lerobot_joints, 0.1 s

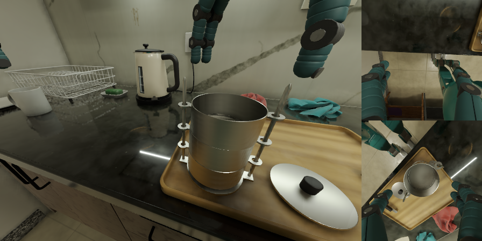R joints 110 38 -77 102 107 -87 38, 376 12 1064, 2 0 -100, 66 75 1, 121, tips 0 -70 145, 12 68 146, -12 68 147. L joints 10 116 9 131 -63 82 -46, 275 343 1065, 0 0 -100, 0 -100 0, 126, tips 0 75 145, 12 -74 147, -12 -74 147. Torso joints 487. Base. Head 18 30. Camera 194 27 1068, 82 26 -50, 30 -95 0
{"right_j1.pos": 110.4, "right_j2.pos": 37.7, "right_j3.pos": -77.4, "right_j4.pos": 101.7, "right_j5.pos": 106.8, "right_j6.pos": -87.0, "right_j7.pos": 37.9, "right_grip.pos": 96, "right_thumb_x.pos": 0.0, "right_thumb_y.pos": -69.7, "right_thumb_z.pos": 145.1, "right_index_x.pos": 11.5, "right_index_y.pos": 68.2, "right_index_z.pos": 146.4, "right_middle_x.pos": -11.5, "right_middle_y.pos": 68.3, "right_middle_z.pos": 146.7, "left_j1.pos": 10.1, "left_j2.pos": 115.9, "left_j3.pos": 9.5, "left_j4.pos": 131.2, "left_j5.pos": -62.6, "left_j6.pos": 82.0, "left_j7.pos": -46.1, "left_grip.pos": 100, "left_thumb_x.pos": 0.0, "left_thumb_y.pos": 75.2, "left_thumb_z.pos": 145.4, "left_index_x.pos": 11.5, "left_index_y.pos": -74.1, "left_index_z.pos": 146.5, "left_middle_x.pos": -11.5, "left_middle_y.pos": -74.1, "left_middle_z.pos": 146.5, "t1.pos": 486.8, "forward.pos": 0.0, "left.pos": 0.0, "turn_left.pos": 0.0, "pan.pos": 17.7, "tilt.pos": 30.2}

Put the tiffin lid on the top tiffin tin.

{"right_j1.pos": 110.4, "right_j2.pos": 38.1, "right_j3.pos": -77.3, "right_j4.pos": 102.0, "right_j5.pos": 106.9, "right_j6.pos": -87.1, "right_j7.pos": 37.8, "right_grip.pos": 94, "right_thumb_x.pos": 0.0, "right_thumb_y.pos": -65.6, "right_thumb_z.pos": 145.1, "right_index_x.pos": 11.5, "right_index_y.pos": 65.2, "right_index_z.pos": 146.5, "right_middle_x.pos": -11.5, "right_middle_y.pos": 65.2, "right_middle_z.pos": 146.8, "left_j1.pos": 10.1, "left_j2.pos": 115.9, "left_j3.pos": 9.5, "left_j4.pos": 131.2, "left_j5.pos": -62.6, "left_j6.pos": 81.9, "left_j7.pos": -46.1, "left_grip.pos": 100, "left_thumb_x.pos": 0.0, "left_thumb_y.pos": 75.2, "left_thumb_z.pos": 145.4, "left_index_x.pos": 11.5, "left_index_y.pos": -74.1, "left_index_z.pos": 146.5, "left_middle_x.pos": -11.5, "left_middle_y.pos": -74.1, "left_middle_z.pos": 146.5, "t1.pos": 486.8, "forward.pos": -0.1, "left.pos": -0.2, "turn_left.pos": 0.0, "pan.pos": 17.7, "tilt.pos": 30.2}
